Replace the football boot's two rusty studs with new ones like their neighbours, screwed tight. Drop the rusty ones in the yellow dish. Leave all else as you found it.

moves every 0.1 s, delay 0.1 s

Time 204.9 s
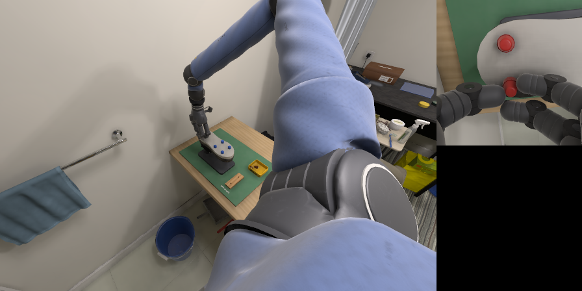C544 R478671447500600500547500412002t500485660i515517661m485502657e555513410 E450544

R499499502500550500500e508520504
R500500501500548500500
R500500501500541500500e497502501
R500499500500530500500e489493500
R499499499501515500500
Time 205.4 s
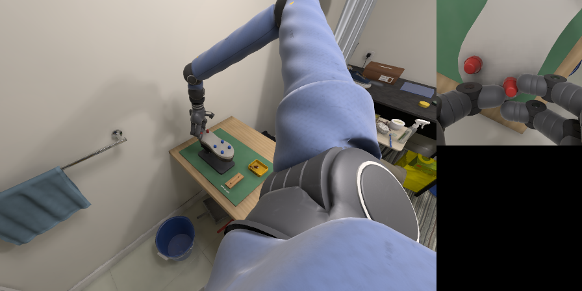C544 R478671449500600500461500408002t500485660i515517661m485502657e558518411 E450544

hold
R500499499500500500500
hold
hold
Rt500505497i500491496
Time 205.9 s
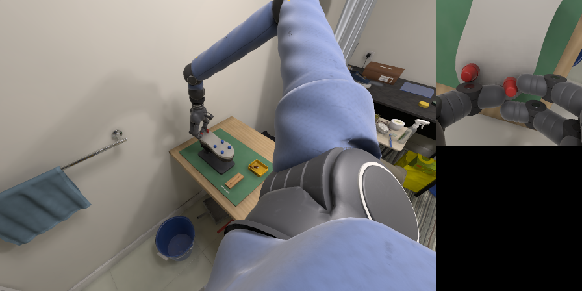C544 R478671449500600500449500414002t500485660i515517661m485502657e557517411 E450544

Rt500501499i500498499
Rt500499500i500501500m500501500
Rt500497500i500503500m500503500
Rt500496500i500504500m500504500
Rt500494500i500506500m500508501
R500498498t500497499i500504499m500513502
Rt500499499i500500499m500512502
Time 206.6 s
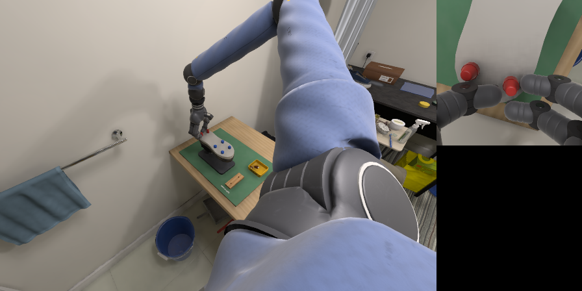C544 R478671449500600500449500414012t500480660i515522661m485507657e557517411 E450544

Ri500497499m500508502
Rm500504501
Ri500497500m500502501
hold
R500496498i500499500
R500492498
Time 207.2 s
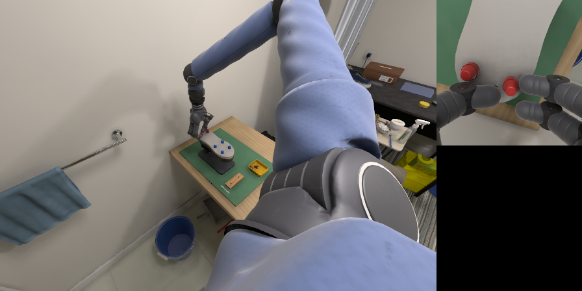C544 R478671449500600500449500414016t500479659i515519660m485518660e557517411 E450544

R500490498500496500500
R500493497500484500500
R499495496500471500500
R499497496500459500500
R499498496500452500500
